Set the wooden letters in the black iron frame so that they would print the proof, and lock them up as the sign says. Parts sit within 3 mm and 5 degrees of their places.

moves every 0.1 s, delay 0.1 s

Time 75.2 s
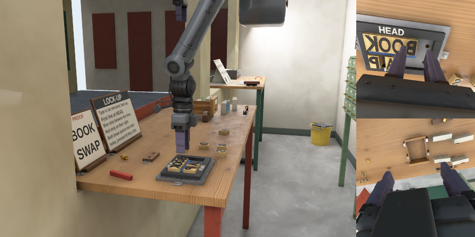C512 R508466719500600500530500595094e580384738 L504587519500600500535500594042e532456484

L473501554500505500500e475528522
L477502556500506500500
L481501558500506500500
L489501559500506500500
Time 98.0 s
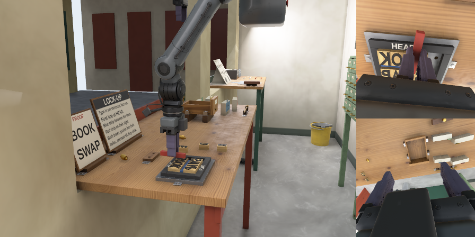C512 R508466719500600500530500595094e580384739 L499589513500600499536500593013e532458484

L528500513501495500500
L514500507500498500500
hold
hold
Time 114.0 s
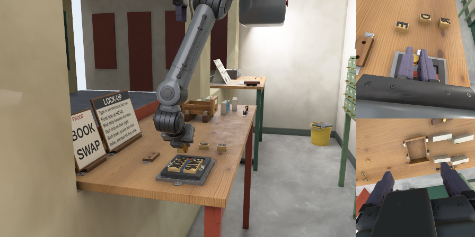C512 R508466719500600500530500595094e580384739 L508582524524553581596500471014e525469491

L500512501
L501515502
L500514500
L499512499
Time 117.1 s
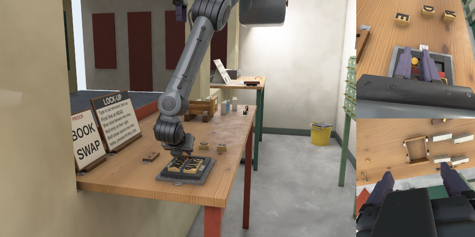C512 R508466719500600500530500595094e580384739 L507588525524554581596500471020e525476495

L478493528486484503500e506466483
L469499539481478502500
L465503542478474500500
L468505544476473498500
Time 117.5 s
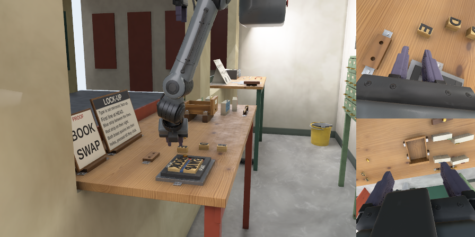C512 R508466719500600500530500595094e580384739 L497586538502572569600499498028e526462488

L472505546475472496500
L481504548475471492500
L491504548475470489500
L500503548476471487500
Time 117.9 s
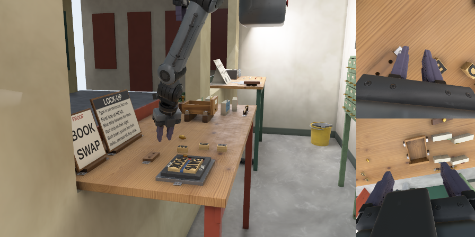C512 R508466719500600500530500595094e580384738 L487587559487593535591498541028e522463491

L506503549478472486500
L510502549480472484500
L516502550482472481500e460531579
L521501550485472479500
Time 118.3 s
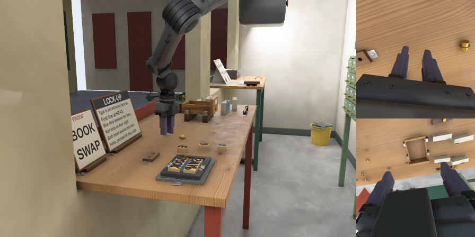C512 R508466719500600500530500595094e580384738 L491588581501600501565499576028e504477514

L524500550487473479500e480519575
L523500542490478481500e485508562
L517499532494484486500e489500545
L509499516497491492500e494498524
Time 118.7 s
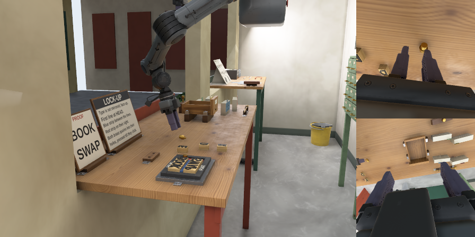C512 R508466720500600500530500595094e580384738 L501588601531594490533499594028e495485546

hold
hold
L500500500500500500500
L500502500
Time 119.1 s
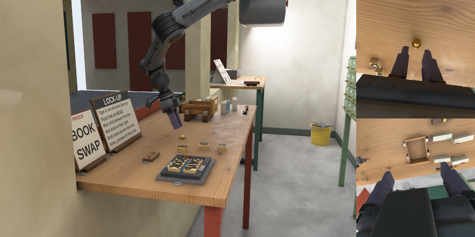C512 R508466719500600500530500595094e580384738 L502588603536593490528500596028e493485552

L500512500500499500500
L501524500500498500500
L502527500
L500522499500499500472
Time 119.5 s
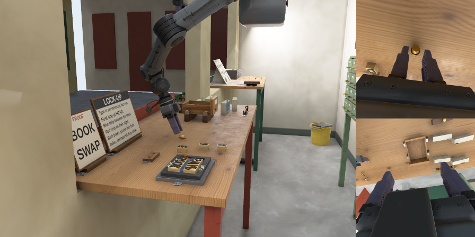C512 R508466719500600500530500595094e580384739 L503595604537592490527500596028e495487554

L499513499
L500504500500500501500
L500500501
hold
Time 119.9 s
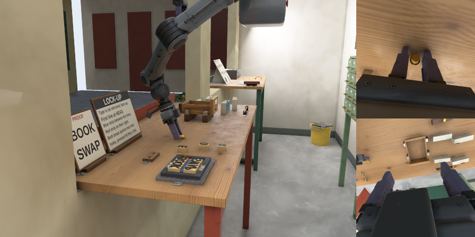C512 R508466719500600500530500595094e580384739 L502600603536593490526500597022e496490556

hold
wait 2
L500499500
L500487500
L499473499
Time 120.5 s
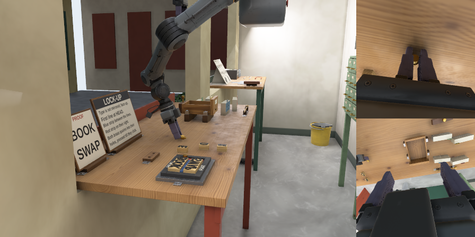C512 R508466719500600500530500595094e580384739 L503599603536593490526500597014e496490556

L493471489501504503500
L488476478502508507500
L480486463505513513500
L473496452507518517500
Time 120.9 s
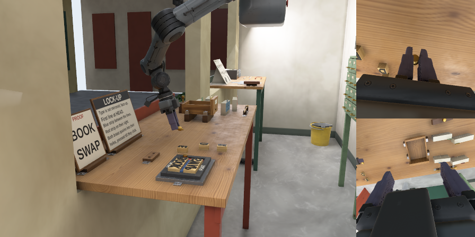C512 R508466720500600500530500595094e580384739 L497587594524597491538500593014e493481540

L471500446509519518500
L471500448511520518500
L479499447513521518500
L489499446516522518500
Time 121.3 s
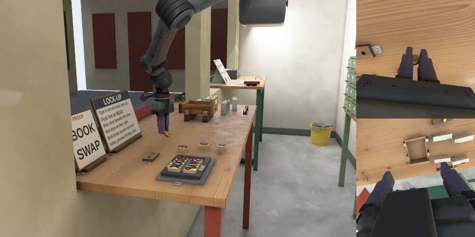C512 R508466719500600500530500595094e580384739 L485587574499600502561499579014e499474519

L502498446519524518500
L512497449520525517500
L522496452522524515500
L529496455523523513500
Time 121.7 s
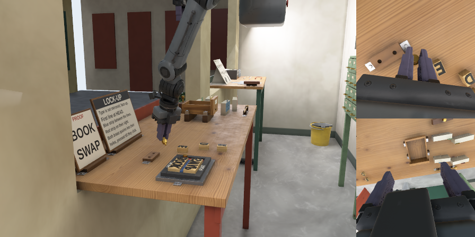C512 R508466719500600500530500595094e580384739 L487586551481592533585499552014e520461491

L536495457523523511500
L541495460522522509500
L544495463521521506500
L544496466521520503500
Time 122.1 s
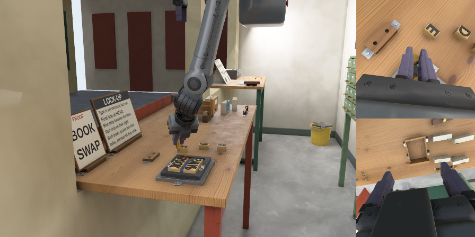C512 R508466719500600500530500595094e580384739 L503584532486572568598500520014e532456484

L538496472517516502500
L531497480513512501500
L518499490507507499500
hold
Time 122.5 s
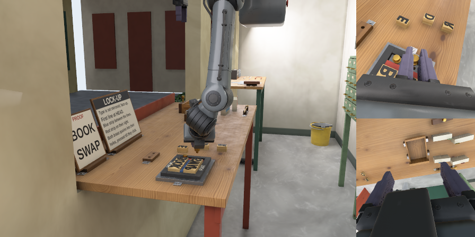C512 R508466719500600500530500595094e580384739 L518582520502554584600500498014e533466486

hold
L500500500500500500500
L500500500
L500501500
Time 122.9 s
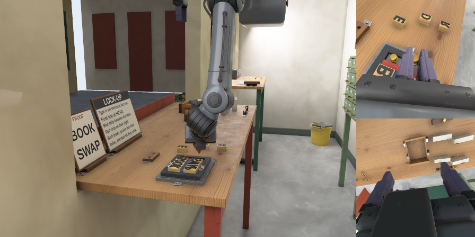C512 R508466719500600500530500595094e580384739 L519582520503554584600500497014e534467486

L500507501
L500514501
L499515501
L499513500
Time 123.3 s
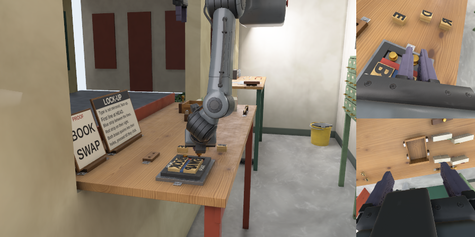C512 R508466719500600500530500595094e580384739 L519586521503553585600500497014e534471487

L499512499
L500511500
L501510501
L501508502
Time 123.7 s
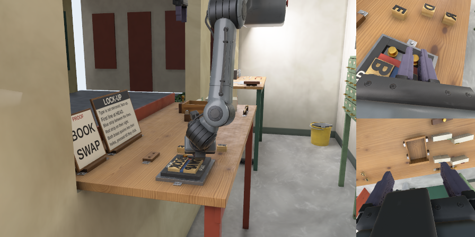C512 R508466719500600500530500595094e580384739 L518591521503554584600500497014e535477490

L500508502
L500510503
L500511504
hold
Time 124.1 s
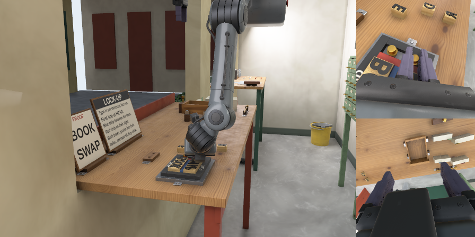C512 R508466719500600500530500595094e580384739 L519592521503552585600500496014e537481491

hold
L500507503
L500505502
L500502501
L500499500
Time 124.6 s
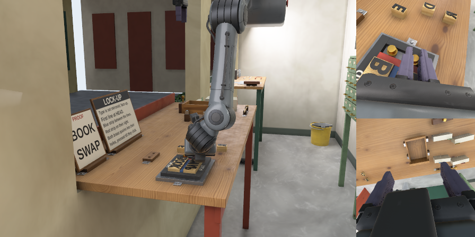C512 R508466719500600500530500595094e580384739 L519592521503552585600500496014e537480491

hold
hold
hold
L500499500500500500510
L500499500501500500506
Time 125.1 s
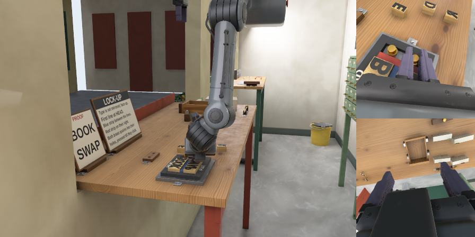C512 R508466719500600500530500595094e580384739 L519592521503554584600500497014e536479491

hold
L500499500500500500500
hold
hold
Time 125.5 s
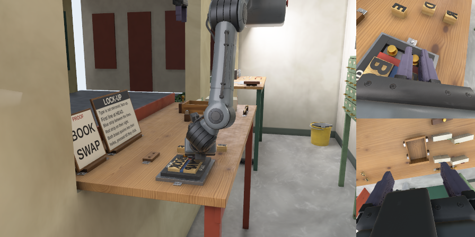C512 R508466719500600500530500595094e580384739 L519592521503553585600500497020e536479491

L500494500
L499484500498500500500e489478493
L498480498494500501540e485462489
L498484497489500500540e491453486
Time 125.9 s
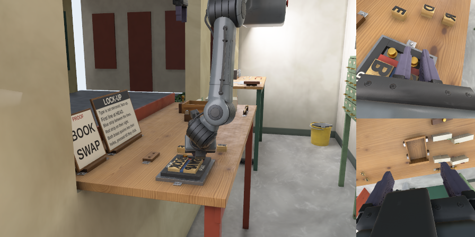C512 R508466719500600500530500595094e580384739 L519588521503554584600500497020e534474489

L501488497485500500540e502453484
L502489497484500500540
L502486496479500499540
L501481495471500499540
